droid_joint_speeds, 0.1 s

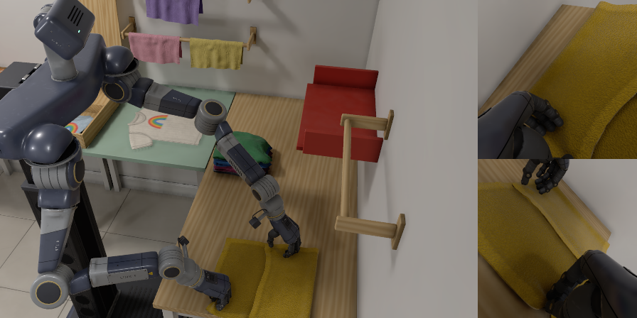R joints 83 33 -102 96 28 -51 6, 469 -221 817, 1 0 -100, 97 26 1, 0, tips 15 37 125, 20 49 125, 5 50 125, -13 47 122, -27 49 109. L joints -4 70 -98 32 75 -46 25, 631 -18 828, -20 7 -98, -92 33 21, 40, tips 15 -19 124, 21 -74 126, 4 -74 125, -13 -75 122, -27 -77 109. Torso joints 641. Base. Camera 661 -944 1982, -13 75 -64, 99 17 0

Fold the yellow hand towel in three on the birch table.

[0.00, 0.00, 0.00, 0.01, 0.01, -0.01, 0.00, 1.00, 0.000, 0.000, 0.000, 0.000, 0.000, 0.000, 0.000, 0.000, 0.000, 0.000, 0.000, 0.000, 0.000, 0.000, 0.000, 0.23, 0.19, -0.29, 0.53, -0.01, 0.00, 0.39, 0.58, 0.000, 0.000, 0.000, 0.000, 0.000, 0.000, 0.000, 0.000, 0.000, 0.000, 0.000, 0.000, 0.000, 0.000, 0.000, -0.003, 0.000, 0.000, 0.00]
